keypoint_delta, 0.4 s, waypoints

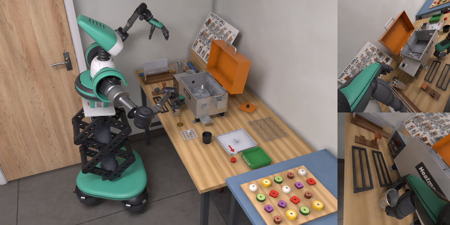R 4 1213 1747, 0 100 0, 44 0 90, 46, tips 15 14 124, 24 75 125, 6 75 125, -10 40 65, -21 39 59. L -103 862 2082, -1 100 0, -99 -1 14, 96, tips 15 12 123, 21 -106 124, 4 -106 125, -13 -107 122, -28 -104 102. Base. Camera 1265, -2 58 81, 100 4 0

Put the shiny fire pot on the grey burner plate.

R500495500508501515493501485t501524496i499488498m500488497r500500495l500500496 L500500500 B500500500
